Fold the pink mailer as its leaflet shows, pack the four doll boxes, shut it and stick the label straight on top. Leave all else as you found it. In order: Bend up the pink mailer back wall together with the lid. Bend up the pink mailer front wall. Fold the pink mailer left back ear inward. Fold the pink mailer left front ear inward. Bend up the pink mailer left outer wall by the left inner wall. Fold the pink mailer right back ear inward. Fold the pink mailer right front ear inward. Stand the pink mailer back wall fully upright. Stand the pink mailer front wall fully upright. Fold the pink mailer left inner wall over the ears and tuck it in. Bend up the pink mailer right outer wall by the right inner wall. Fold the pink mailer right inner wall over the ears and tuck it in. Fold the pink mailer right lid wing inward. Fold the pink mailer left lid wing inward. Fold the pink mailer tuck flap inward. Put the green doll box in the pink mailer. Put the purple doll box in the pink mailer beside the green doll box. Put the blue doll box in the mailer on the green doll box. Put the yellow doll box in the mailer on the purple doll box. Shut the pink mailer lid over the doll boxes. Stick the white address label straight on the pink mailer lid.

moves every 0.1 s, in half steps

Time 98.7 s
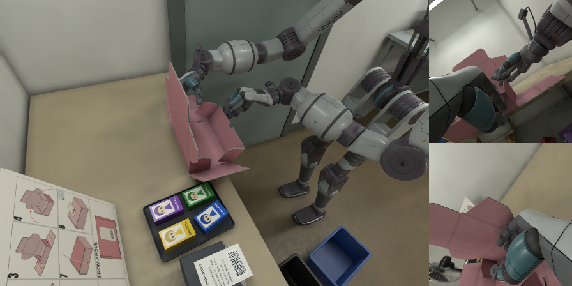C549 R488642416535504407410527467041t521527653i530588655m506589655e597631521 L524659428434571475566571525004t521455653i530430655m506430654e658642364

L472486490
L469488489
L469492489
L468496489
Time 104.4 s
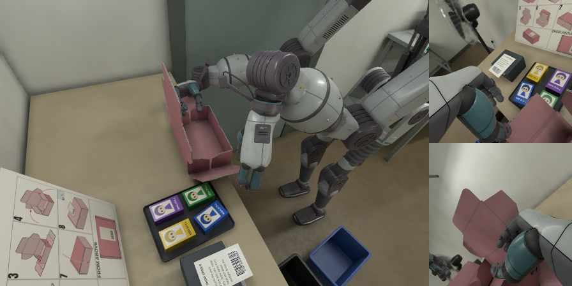C549 R489646416535505406409479465035t521530653i530585655m506586655e600636504 L524627338491597524494475597050t521477654i530407654m506406654e618629388

L494530453555464503500e406430586
L495532457553466502500e403418563
L497528467541472500500e419424540
L496516484522486500500e458456519
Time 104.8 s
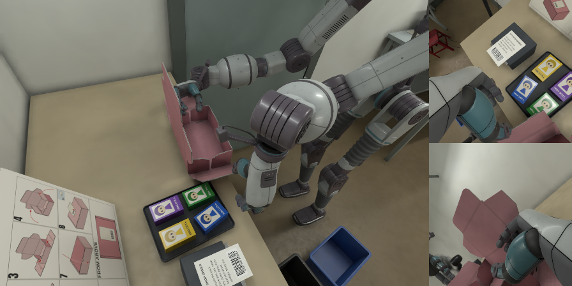C549 R488646416535505406409479465035t521530653i530585655m506586654e600636504 L524633330479580557474439575050t521477654i530407654m506406654e598613401

hold
Rt491491500
R505518502m500500501
L500514500497500503500e512514504
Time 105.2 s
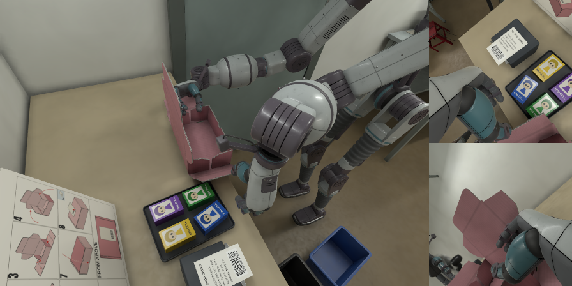C549 R489646416535505406409479465035t521530653i530585655m506586654e600635504 L523633330478578558473438573050t521477654i530407654m506406654e597611402

L509544501497500514500e545544503
Rt492492499 L514566507498500520500e572568503
Rm499500500 L507566517498500520500e578568501
L496552528498500516500e570554502
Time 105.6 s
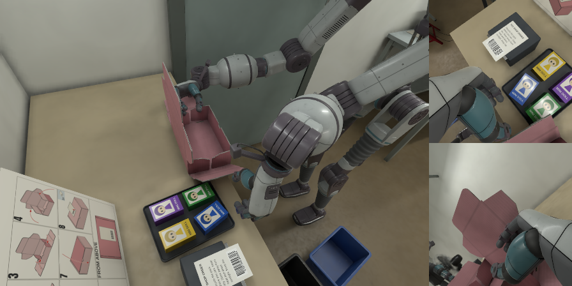C549 R489646416535505406409480465035t521530653i530585655m506586655e600636504 L525644332469577556480437575050t521477654i530407654m506406654e609623402

L487538538499498513500e556540505
L483518544498498512500e547530505
Rm499499499 L482492546497500510500e542528496
Rt491493500 L481472544496500510500e538524487
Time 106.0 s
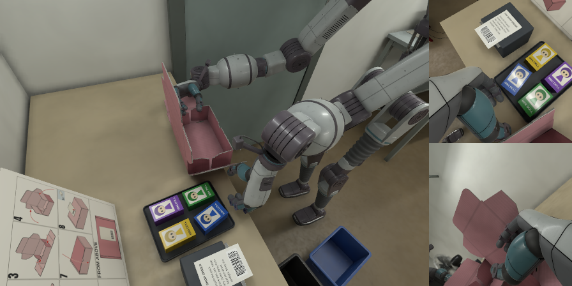C549 R488646416535504406409479465036t521529653i530585655m506586655e600636504 L521647341463575554485437577050t521477654i530407654m506406654e620630403

L480468547495500513500e537524480
L479472550495498513500e538524478
Rm499499500 L480476551493498509500e537522474
Rt491493500 L478480552490498508500e534518471
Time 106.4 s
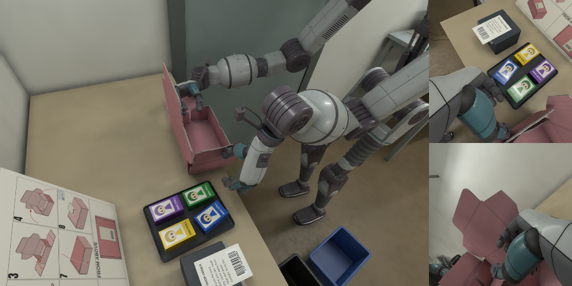C549 R489646416535504406409479465035t521530653i530585655m506586654e600636504 L517640353455575549490442581050t521477654i530407654m506406654e630636396

L480488551488498507500e531516476
L481496549487496505500t500501499e526514479
Rt491494500 L483498548486496503500e521510478
Rm499500501 L484502545486496503500e521508476
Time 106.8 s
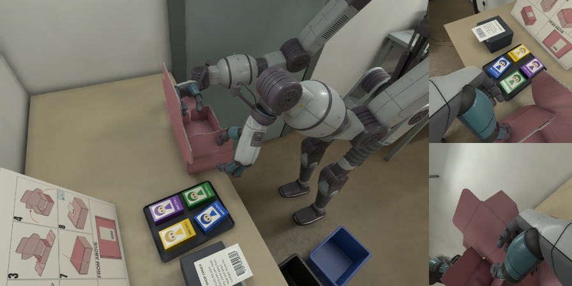C549 R489646416535504406409479465035t521530653i530585655m506585654e600636504 L513638362452578540489450586048t522475653i530407654m506406654e634638393

L483512544487496505500t500503500e519508473
L484524539488496503500t500505501e518508471
L488530533489496500500t500506501e512504467
L490532528489496500500t499507501e509500464
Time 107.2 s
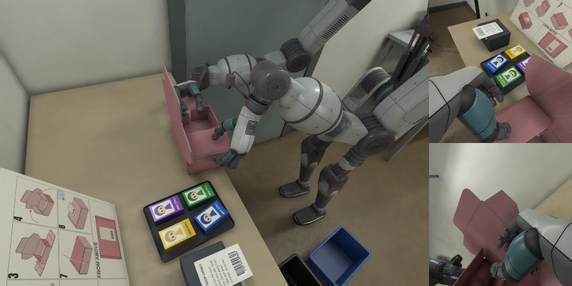C549 R489646416535505406409479465035t521530654i530585655m505586655e600636504 L511642370449581530487458590049t522476653i530407654m506406654e637639386

Rm499499499 L491536521490496497500e506500461
L495536513492496497500e502498458
Rm500499499 L496536506494496496500e503496455
L498532501495498498500t500499500e504494457
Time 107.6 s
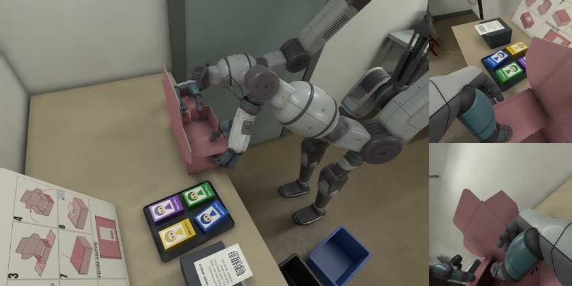C549 R489647416535504406409479465035t521530654i530585655m505586654e600636504 L510649373450583523483464592054t521481653i530407654m506406654e638639377

L502530499495498498500t500493500i500503500m500501500e505496465
Rt491493499m500499500 L504528500495498498500t500492500i500504500m500502500e506500478
L504526500495498498500e507502491
L504526500495498498500t499493499i500503500m500503500
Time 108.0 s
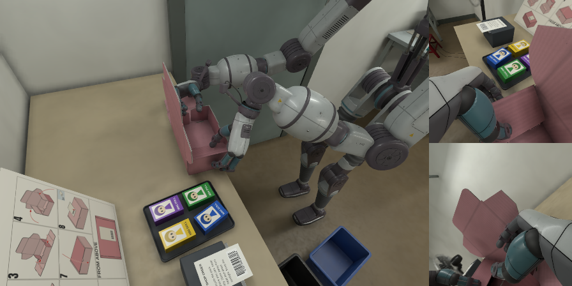C549 R489647416535504406409480465034t522531653i530585655m506586654e600636504 L511655373450585519481468593047t523476653i530410654m506408654e639638372

L504526500495498498500i500503500m500503500
L504524500491496495500t499495499i500503499
L500518500484492493500t499495500i500503500m500503500
Rt490492500 L494512502479490491500t499495500i500503500
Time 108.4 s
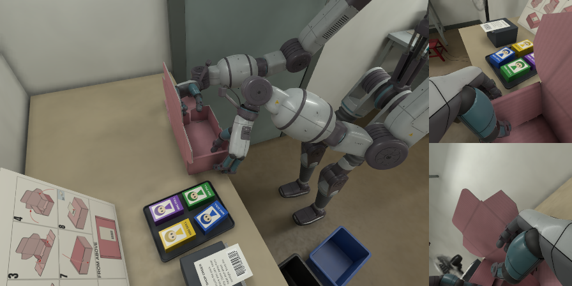C549 R489647416535504406409480465034t522531653i530585655m506585654e600636504 L512659373452587511477475594039t523471653i530413654m506411654e639639373

Rm499500500 L493510503477488490500t499494499i500503499m500503499
L494510500475488491500t499493498i500505499m500504499
L494512500475488491500t500492498i500505499
L496510500479490491500m500503500e470488506
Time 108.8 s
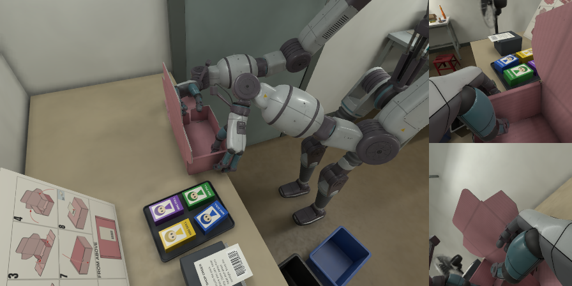C549 R489646416535504406409480465035t521530653i530585655m506586654e600636504 L511661372458590491468494594028t522465651i530418653m506416653e633636376

Lt500494500i500504500m500502500
L498504496t500494500i500505500m500502500
L500504494503500501500t500493499i500506499m500503500
L500504494t501490498i500507498m500504499
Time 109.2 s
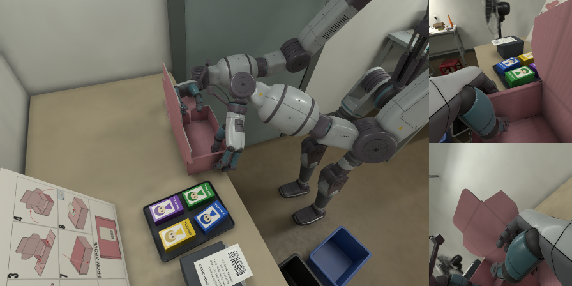C549 R489647416535504406409480465035t521530653i530585655m506586654e600636505 L511661372460590487466499594025t522464652i530420654m506418653e631636376

L498504494503502501500t501488497i500508498m500505499
L498504494504502500500t501487497
Rt490492499 L500502494t501485496i499509498
L500502494504502500500t501484496m500504499
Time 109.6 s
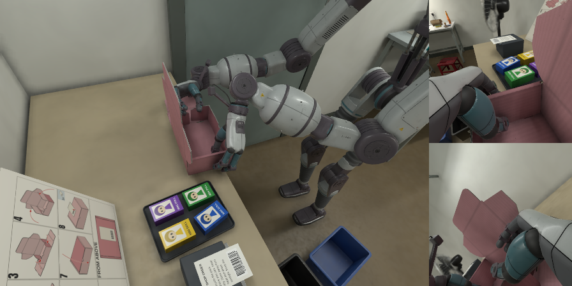C549 R489647416535504406409480465035t521530653i530585655m506586654e600636505 L511661372459590489466496594022t522463652i530422654m506421653e632636376

L500500494505504502500t501483495i500509497
Rt490492500 L501500491508504503500t502482495i500510497m500504499
L502498488510504503500t502480494i500511497m500504499
L502496488512506504500t502479494m500504499
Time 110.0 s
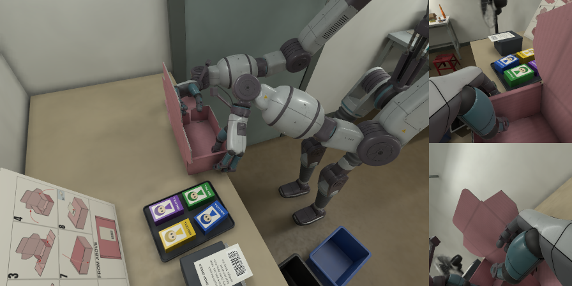C549 R489646416535504406409480465036t521529654i530585655m506585654e600636505 L511661371457590495469491595021t522464652i530423653m506422653e634637375

L502498488512506504500t502477493i500511497m500504499
L502498488512506504500
L502496488513506505500t502476492i500511496m500504499
Rt491494500 L503494490513506505500t502476492i499511496m500504499
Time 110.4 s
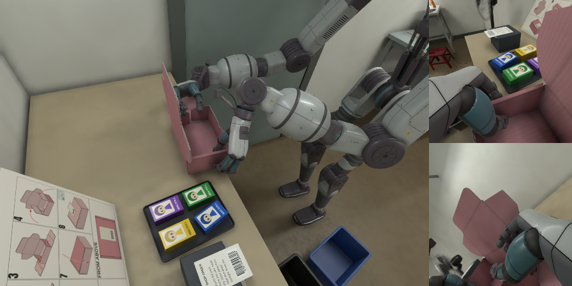C549 R489646416535504406409480465037t521528654i530585655m506586654e600636505 L512660370454589505474481595012t522459652i530427652m506425652e638638373

Rt491495499m500501500 L503494490513506505500t502477492i499511496m500504499
L501496493512506504500t502482494i500510497m500504499
Lt503481493i500511497m500505499
L498500496503502501500t503478492i500513496m501505499
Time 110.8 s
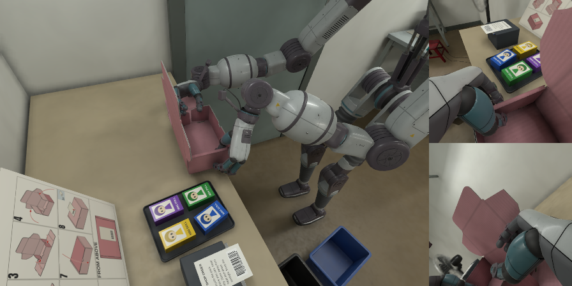C549 R489647416535504406408480465036t521529653i530585655m506586654e600636505 L512659369452587513477474594006t522455651i530430652m506428652e640639372

Rm499500501 Lt503476491i500514496m501506499
Rt490495500 L499502498500500500500t503474490i500514495m500506498
L499504498497498499500i499515495m500507498
Rm500499500 L500506500496498500500t503473489
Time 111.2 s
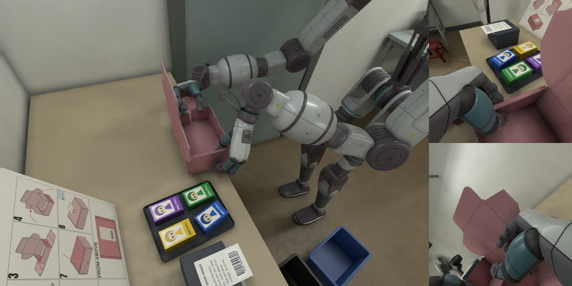C549 R489647416535504406408480465037t521529654i530585655m506587655e600636505 L512659369452587511477475594005t522455652i530430653m506429653e640639372

Rt490496499 L498506501497500499500
Rm500499499 Lt503474489i500514494
L497500499t502481493i500510496m500503498
Rm499499499 Lt502482494i500509497m500503499
